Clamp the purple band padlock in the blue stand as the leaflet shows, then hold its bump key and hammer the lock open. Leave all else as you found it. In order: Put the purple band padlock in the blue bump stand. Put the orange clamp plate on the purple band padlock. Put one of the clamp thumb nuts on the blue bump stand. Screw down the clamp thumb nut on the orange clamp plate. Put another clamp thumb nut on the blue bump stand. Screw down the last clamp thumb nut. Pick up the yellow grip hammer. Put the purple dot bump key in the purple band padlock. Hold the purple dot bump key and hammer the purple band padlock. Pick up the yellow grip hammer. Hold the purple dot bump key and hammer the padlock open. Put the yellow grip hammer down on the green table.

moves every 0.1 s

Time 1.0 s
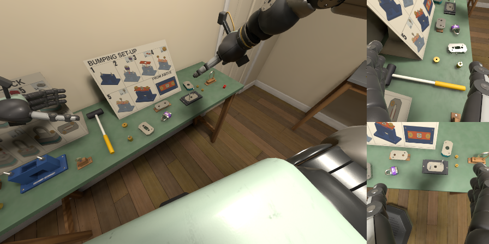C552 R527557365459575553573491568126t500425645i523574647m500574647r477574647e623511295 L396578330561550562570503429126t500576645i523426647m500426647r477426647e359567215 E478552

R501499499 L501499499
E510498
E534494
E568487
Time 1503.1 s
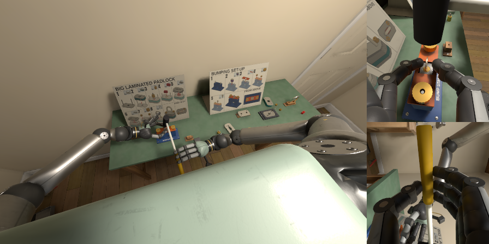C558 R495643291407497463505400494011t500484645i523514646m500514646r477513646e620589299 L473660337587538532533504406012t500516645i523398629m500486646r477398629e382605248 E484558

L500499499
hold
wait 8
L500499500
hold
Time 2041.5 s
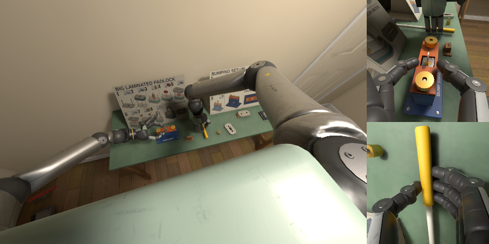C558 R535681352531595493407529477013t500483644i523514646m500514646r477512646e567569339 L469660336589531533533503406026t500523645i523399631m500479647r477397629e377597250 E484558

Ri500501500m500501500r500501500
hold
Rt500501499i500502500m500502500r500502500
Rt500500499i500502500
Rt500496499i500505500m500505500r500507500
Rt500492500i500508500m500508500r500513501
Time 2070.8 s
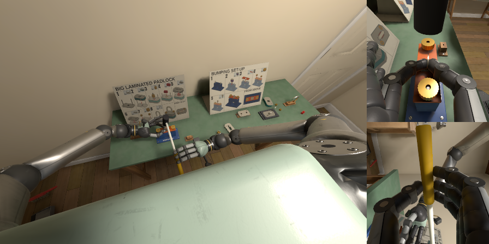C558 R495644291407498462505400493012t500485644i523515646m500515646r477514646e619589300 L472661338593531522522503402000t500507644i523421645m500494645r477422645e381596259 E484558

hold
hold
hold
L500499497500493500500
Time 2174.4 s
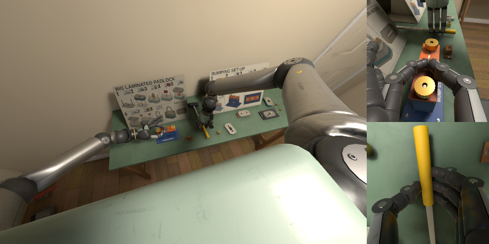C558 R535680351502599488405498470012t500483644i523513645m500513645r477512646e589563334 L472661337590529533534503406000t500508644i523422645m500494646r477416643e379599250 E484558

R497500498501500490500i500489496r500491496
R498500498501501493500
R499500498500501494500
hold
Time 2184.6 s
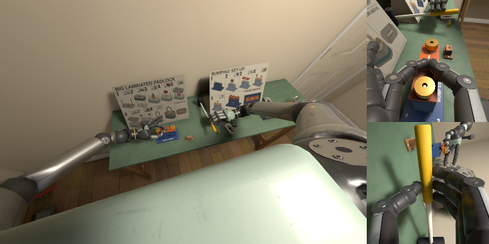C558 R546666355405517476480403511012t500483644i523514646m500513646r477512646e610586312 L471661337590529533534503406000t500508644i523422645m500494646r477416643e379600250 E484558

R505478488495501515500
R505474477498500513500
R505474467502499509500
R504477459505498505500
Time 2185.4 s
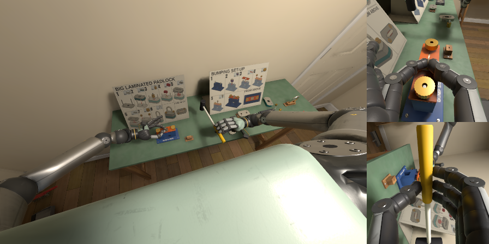C558 R549649329404501472498400505012t500483644i523514646m500513646r477512646e627577296 L471661337590529533534503406000t500508644i523422645m500494646r477416643e379600251 E484558

R502488475504498501500
R501489478503498501500
R501491481502498501500
R500493486502499501500
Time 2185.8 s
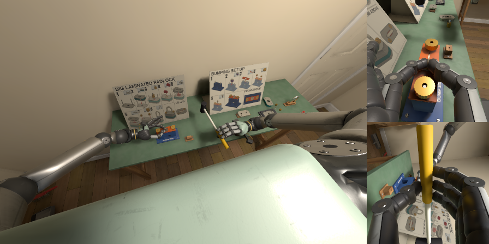C558 R550645321405501470499400502012t500483644i523514646m500513646r477512646e631571293 L471661337590529533534503406000t500508644i523422645m500494646r477416643e379600251 E484558

R500495492
hold
hold
hold
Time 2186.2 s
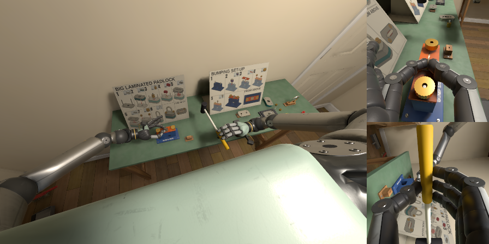C558 R550644319405501470499400501012t500483644i523514646m500513646r477512646e632569292 L471661337590529533534503406000t500508644i523422645m500494646r477416643e379600251 E484558

R499497498505500501500
R498495497509501503500
R498494497511502503500
R498493497512502503500
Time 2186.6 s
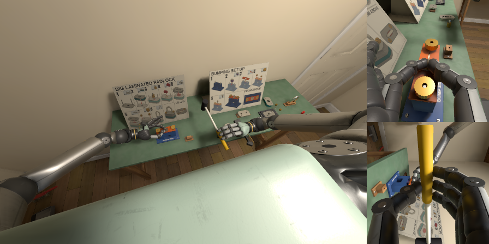C558 R550643319404501472502401489012t500483644i523514646m500513646r477512646e633568291 L471661337590529533534503406000t500508644i523422645m500494646r477416643e379600251 E484558

R497491497514502504500
R496490496516503505500
R496490496517503506500
R497490496517503506500
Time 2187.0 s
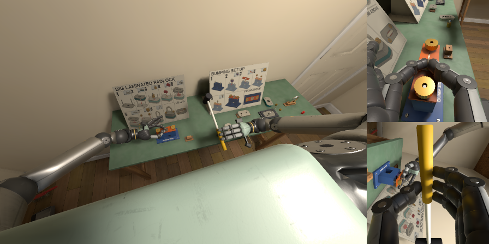C558 R548639318403500475509406466012t500483644i523514646m500513646r477512646e635565289 L471661337590529533534503406000t500508644i523422645m500494646r477416643e379600251 E484558

R497490497517504505500t500519492i500488496m500488495r500490496
R497490497517504505500
R496490497518504504500
R497491498518505503500
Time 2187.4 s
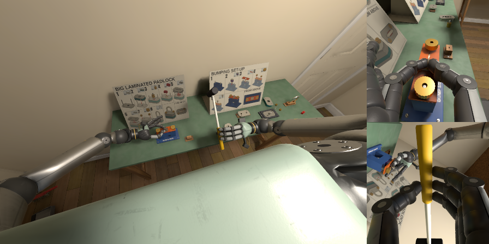C558 R547635318402500481511419443012t500483644i523514646m500513646r477512646e636562287 L471661337590529533534503406000t500508644i523422645m500494646r477416643e379600251 E484558

R498492499516506503500
R498493500516507502500
R498494501517508501500
R498495501516508501500
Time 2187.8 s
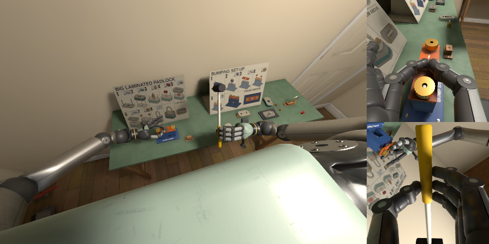C558 R546633319400500492506435424012t500483644i523513646m500512646r477512646e637559284 L471661337590529533534503406000t500508644i523422645m500494646r477416643e379600251 E484558

R499494502516508501500
R499494502516509500500
R498495502516509500500
R498495501515509501500
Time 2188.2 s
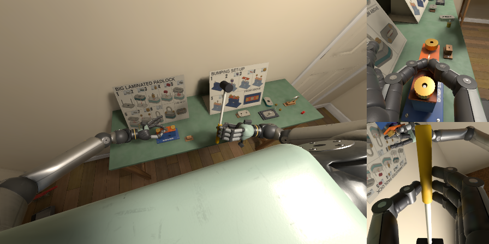C558 R546631321400500505495455411012t500483644i523513646m500512646r477512646e638557283 L471661337590529533534503406000t500508644i523422645m500494646r477416643e379600251 E484558

R498496502515509500500
R498497502515509499500
R497498502515510498500
R496498503514511497500
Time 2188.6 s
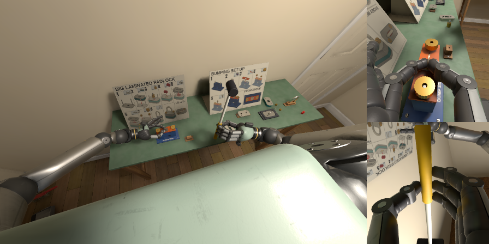C558 R545630322402500519481476405012t500482644i523513646m500512646r477512646e638557282 L471661337590529533534503406000t500508644i523422645m500494646r477416643e379600251 E484558

R496499503513512496500
R496501503513512495500
R495501503513512495500
R495501503512511495500
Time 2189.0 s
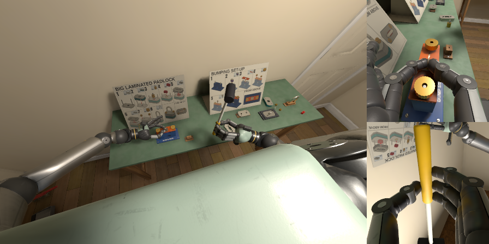C558 R544631325407501536464496407012t500482644i523513646m500512646r477512646e638558282 L471661337590529533534503406000t500508644i523422645m500494646r477416643e379600251 E484558

R496501504512512495500
R495501503512512495500
R495502503512512494500
R495502504512511494500
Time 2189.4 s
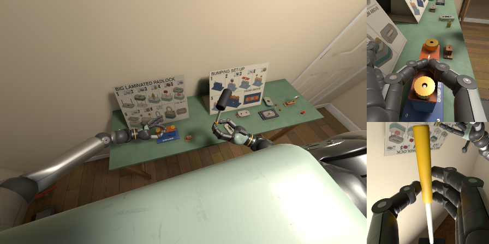C558 R542632327415501552449516416012t500482644i523513646m500512646r477512646e638562282 L471661337590529533534503406000t500508644i523422645m500494646r477416643e379600251 E484558

R495502505512511493500e496515504
R495502505511511492500e495515506
R494502506511511491500
R494504506510511490500
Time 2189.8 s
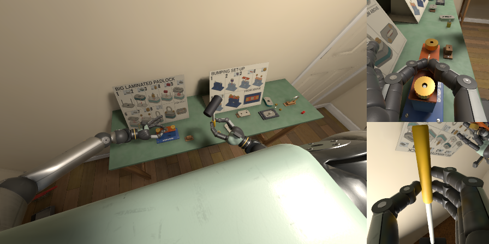C558 R540633331424501566440537430012t500482644i523512646m500512646r477512646e636569284 L471661337590529533534503406000t500508644i523422645m500494646r477416643e379600251 E484558

R495504506510511490500
R495503506510511490500
R494503506509511490500
R494504507509511490500
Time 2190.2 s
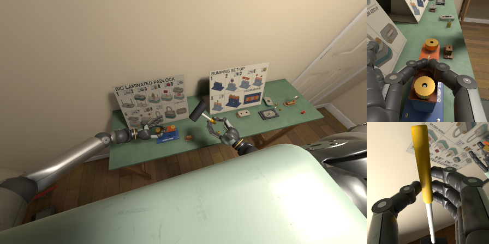C558 R538635334436502577437556446012t500482644i523512646m500512646r477513646e633577284 L471661337590529533534503406000t500508644i523422645m500494646r477416643e379600251 E484558

R495504508510510489500
R495504510509510489500
R496505513509509488500e491520497
R497505515509508487500e493517494
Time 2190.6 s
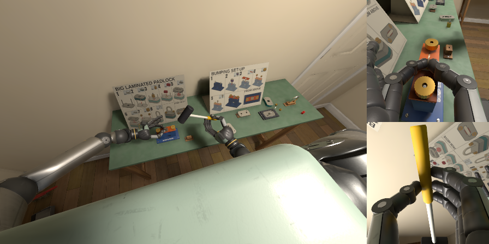C558 R537638340447501585443574464012t500482644i523512646m500512646r477513646e628588284 L472661337590529533534503406000t500508644i523422645m500494646r477416643e379600251 E484558

R498505516508507486500e494514495
R498505517507506486500e494513496
R499505517506505487500e495511496
R499505515506505488500
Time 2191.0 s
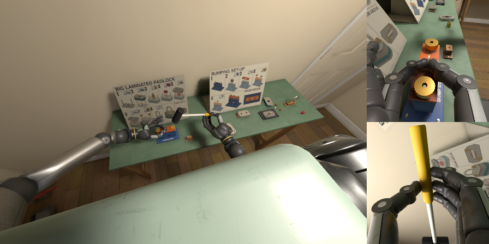C558 R536640348455501589457587477012t500482644i523512646m500512646r477513646e626593282 L472661337590529533534503406000t500508644i523422645m500494646r477416643e379600251 E484558

R499504513505504490500
R499503512504503491500
R499502510504503492500
R499502508503503493500
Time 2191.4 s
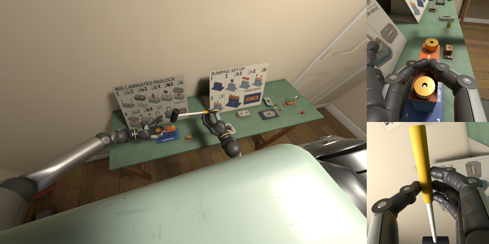C558 R536642353460501592469594485012t500482644i523511646m500512646r477513646e623597283 L471661337590529533534503406000t500508644i523422645m500494646r477416643e379600251 E484558

R499502507503503495500t500520491i500492497m500489496r500488495
R500501505502502496500
R500500502501501498500
hold
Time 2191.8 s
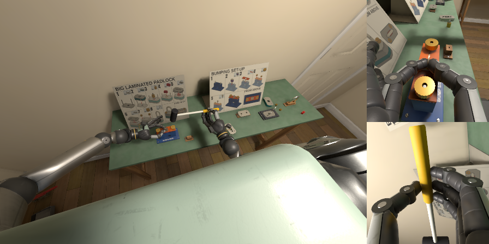C558 R536643356462501593474596489012t500483644i523512646m500512646r477513646e621599283 L472661337590529533534503406000t500508644i523422645m500494646r477416643e379600251 E484558

hold
R491502500502500501500
R483506501504500500500e487520493
R481509501504500499500
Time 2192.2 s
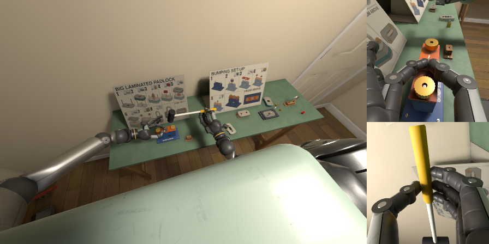C558 R531645357462497592474596492012t500483644i523512646m500512646r477513646e618603282 L471661337590529533534503406000t500508644i523422645m500494646r477416643e379600251 E484558

R483512499503500498500
R487511498502500498500
R491509497502500498500
R495504497501500499500
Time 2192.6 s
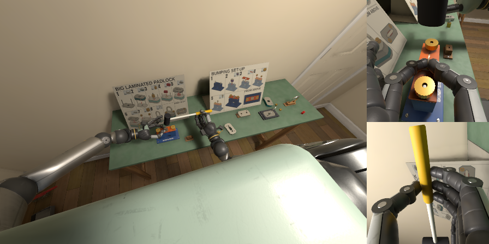C558 R526650356462495592477597496012t500483644i523512646m500512646r477513646e612610281 L472661337590529533534503406000t500508644i523422645m500494646r477416643e379600251 E484558

hold
hold
hold
L500499500500507500500
L499499501500513500500
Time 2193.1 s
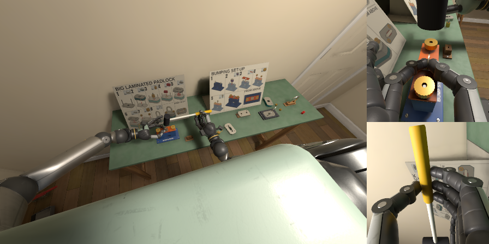C558 R526649356462496592478597496012t500483644i523512646m500512646r477513646e612610281 L472661337591529530530503405000t500508644i523422645m500494646r477416643e380599253 E484558

L499499502500510500500
L500499500
R500499498500500500500
hold
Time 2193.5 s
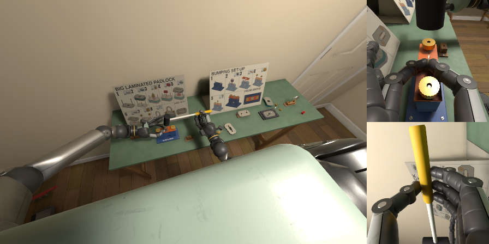C558 R526650356462496592478597495012t500483644i523512646m500512646r477513646e612610281 L471661337593529522522503402000t500508644i523422645m500494646r477416643e381597258 E484558

R500496498499500501500
R498481496498500507500e506497493
R495464494496501512500e509495491
R494454494495501515500r500487494e510491498
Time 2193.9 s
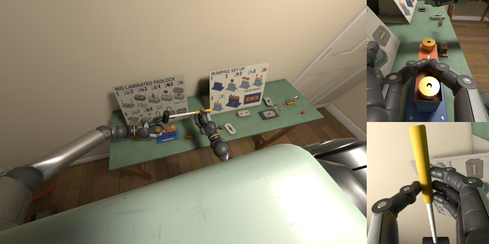C558 R525642355463496593470595492012t500483644i523511646m500512646r477514646e614609279 L471661337593529522522503403000t500508644i523422645m500494646r477416643e381597258 E484558

R494454496495500515500
R497478498498500507500
R501512499502500497500
R502552500507499484500e486522478
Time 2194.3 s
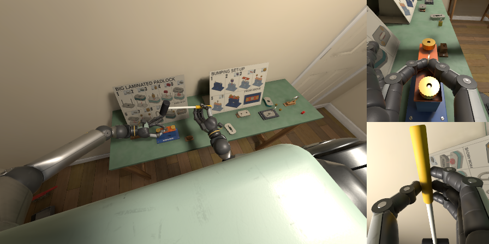C558 R524634354464495593461591489012t500483644i523512646m500512646r477513646e616607279 L472661338593529522522503403000t500508644i523422645m500494646r477416643e381598258 E484558

R502584500511499473500e473537457
R503590498512500471500e462541450
R503530497503501490500e484517464
R501458498493500513500i500486495r500492498e517488485
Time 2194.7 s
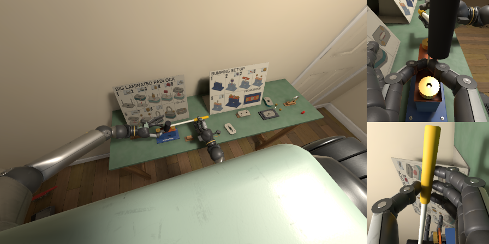C558 R525661354462495592489599501012t500483644i523515647m500513646r477510644e606620261 L471661338593529522522503403000t500508644i523422645m500494646r477416643e381597258 E484558

R499420500490500524500e531476499
R499448500493500516500i500491496r500488496
R500509502501500497500
R501539502505500488500
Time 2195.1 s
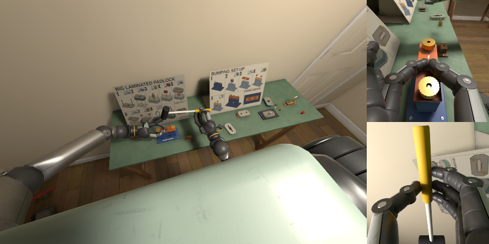C558 R524645355463496593473596493012t500483644i523513646m500512646r477512646e612614261 L471661338593529522522503403000t500508644i523422645m500494646r477416643e381598258 E484558

R500525501504500493500
hold
hold
hold
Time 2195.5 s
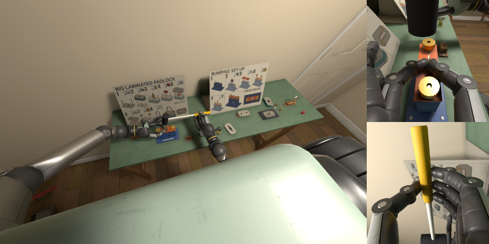C558 R524651355463495593479598497012t500483644i523512646m500512646r477513646e610617261 L471661338593529522522503403000t500508644i523422645m500494646r477416643e381598258 E484558

L500499501500508500500
L500499502500514500500
L500499502500511501500
hold
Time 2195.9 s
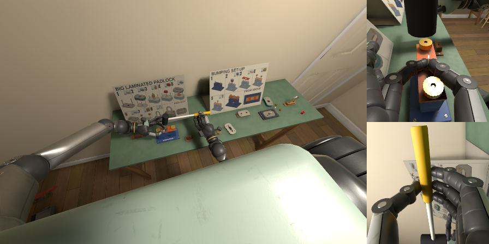C558 R524651355463495593479598497012t500483644i523512646m500512646r477513646e610617261 L471661338595529509509503400000t500508644i523422645m500495646r477416643e385594266 E484558

hold
hold
L500499498500493500500
L500499497500486500500
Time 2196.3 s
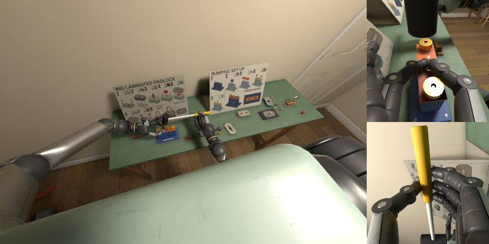C558 R524651355463495593479598497012t500483644i523512646m500512646r477513646e610617261 L471661338595529513512503401000t500508644i523422645m500495646r477416643e383595264 E484558

L500499497501489500500
hold
L500499499500499499500
hold
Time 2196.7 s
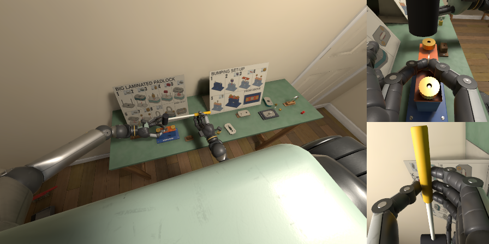C558 R525651356463495593479598497012t500483644i523512646m500512646r477513646e610617261 L471661338593529522522503403000t500508644i523422645m500495646r477416643e381598258 E484558

L500499499500500500500
R500499498500499500500
R500499499500497498500
R500499500500496497500
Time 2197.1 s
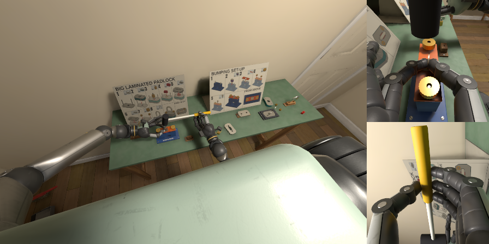C558 R524651355461496592481598496012t500483644i523512646m500512646r477513646e611616262 L472661338593529522522503403000t500508644i523422645m500495646r477416643e381598258 E484558

hold
R500499499500499500500
hold
hold
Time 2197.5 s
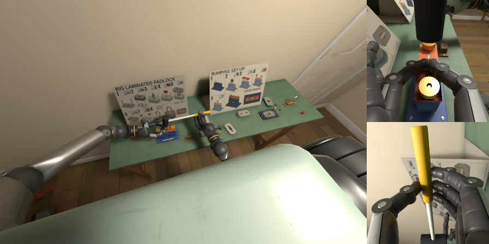C558 R524651356458496591483598496012t500483644i523512646m500512646r477513646e612615263 L471661338593529522522503403000t500508644i523422645m500495646r477416643e381598258 E484558

R502472496502500510500
R503442494504499521500
R495420498503498528500
R487421502502497528500
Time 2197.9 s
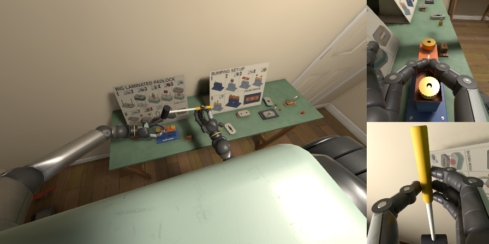C558 R524630355460483590459591499012t500483644i523512646m500512646r477513646e615612262 L471661338593529522522503403000t500508644i523422645m500495646r477416643e381598258 E484558

R496479501501499508500
R509553496500502483500
R511607497500502464500e488511500
R505627502499501456500e472524501
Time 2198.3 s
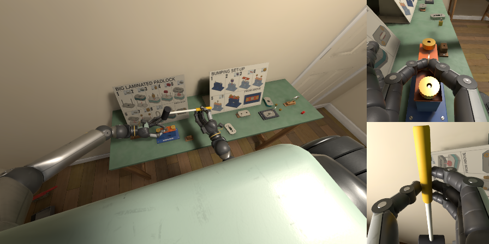C558 R525645355458489590474597500012t500483644i523513646m500512646r477512646e613614262 L471661338593529522522503403000t500508644i523422645m500495646r477416643e381598258 E484558

R501564504499501478500e481516494
R499454502499500516500e509493492
R499413499499500528500i500483493r500495498
R500469497498500509500i500491496r500488495
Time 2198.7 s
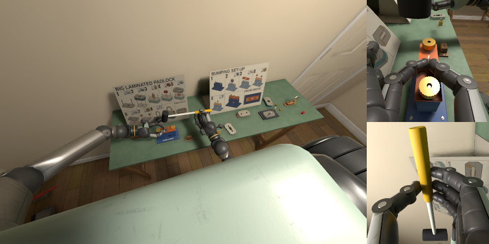C558 R525643356459489590472596499012t500483644i523512645m500513646r477513646e613614260 L472661338593529522522503403000t500508644i523422645m500495646r477416643e381598258 E484558

R500530496498500490500
R500527498499501491500
hold
R500500498500500500500
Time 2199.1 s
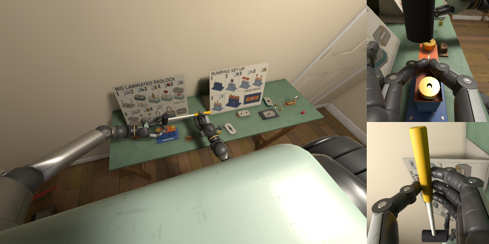C558 R525651355459495591482598497012t500483644i523512645m500513646r477513646e611616259 L471661338593529522522503403000t500508644i523422645m500495646r477416643e381598258 E484558

hold
R500499499
L500499500500503500500
R500499499500500500500 L500500501500510500500
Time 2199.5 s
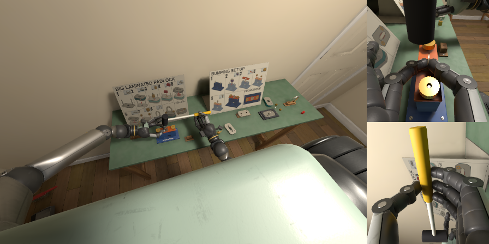C558 R525651355458495591482598497012t500483644i523512645m500513646r477513646e611616259 L471661338593529521521503402000t500508644i523422645m500495646r477416643e382598259 E484558

L500499502500513500500
L500499501500508500500
hold
hold
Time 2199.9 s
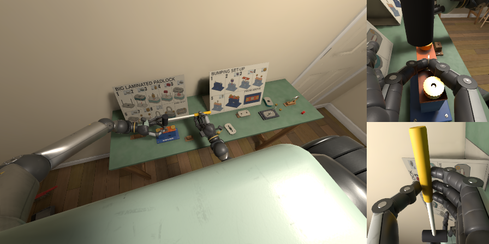C558 R525651355458495591482598497012t500483644i523512645m500513646r477513646e611616259 L471661338595529509509503400000t500508644i523422645m500495646r477416643e385595266 E484558

R504472490502496511500
R506443484503493522500
R497424491503494528500i500493498m500488495
R489423500502496528500
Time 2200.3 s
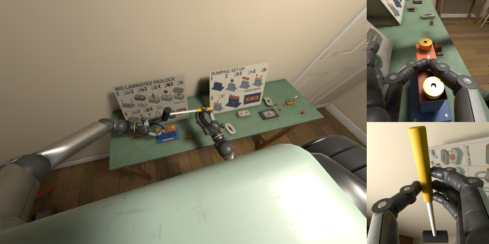C558 R525630352455481587457590498012t500483644i523512645m500513646r477513646e617610259 L471661338595529510509503400000t500508644i523422645m500495646r477416643e384595267 E484558

R497482500501499507500 L499499500500501500500
R509554498500502482500
R509603505500502465500i500490496r500490496
R501623516499501457500
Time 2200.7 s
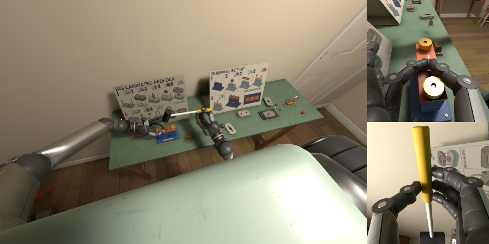C558 R526645353453488588473596499012t500483644i523512646m500513646r477512646e615612259 L471661338595529509508503400000t500508644i523422645m500495646r477416643e385595267 E484558

R496566520499501477500
R495454517500500516500e505495510
R498416506499500528500i500484494r500496499
R501474490498500507500i500491497r500488496
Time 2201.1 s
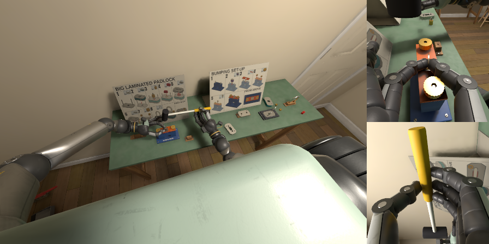C558 R525644360454487588472596499012t500483644i523512645m500513646r477512646e614614263 L472661338595529509508503400000t500508644i523422645m500495646r477416643e385595267 E484558

R502527483497501490500
R502525490
R500506497500500498500
hold
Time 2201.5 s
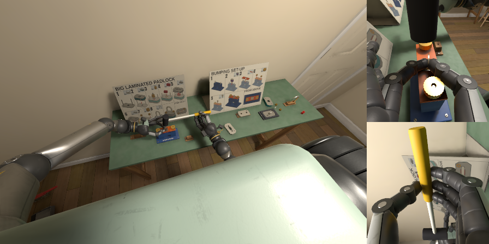C558 R525651356454494588481598497012t500483644i523511646m500513646r477513646e613614261 L471661338595529509508503400000t500508644i523422645m500495646r477416643e385595267 E484558

hold
L501500496500483500500e485512463
L501500493500468500500e478522433
L500499493500476500500m500520489
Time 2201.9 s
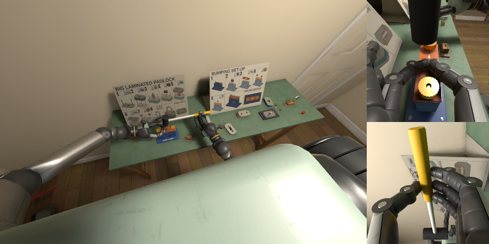C558 R525652356453494588481598497012t500483644i523511646m500513646r477513646e614614260 L472661337591529531531503405000t500509644i523422645m500495646r477416643e380599252 E484558

L499499496
hold
Lm500523487
hold
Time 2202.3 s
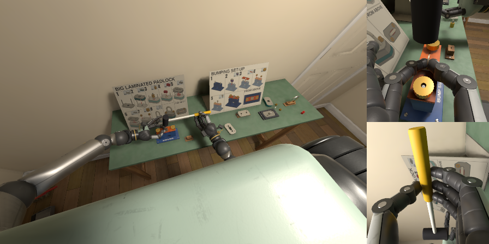C558 R525652356453494588481598496012t500483644i523511646m500513646r477513646e613614261 L471661337588529537538503408000t500508644i523422645m500494646r477416643e379601248 E484558

L500499498501499500500
L500499499501501500500
L500499500500506500500
R500499500 L499499500500507500500
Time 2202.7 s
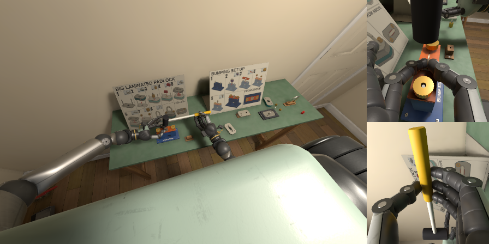C558 R525652356453494588481598497012t500483644i523511646m500513646r477513646e613614261 L472661337589529535535504406000t500508644i523422645m500494646r477416643e379600251 E484558

hold
hold
hold
hold
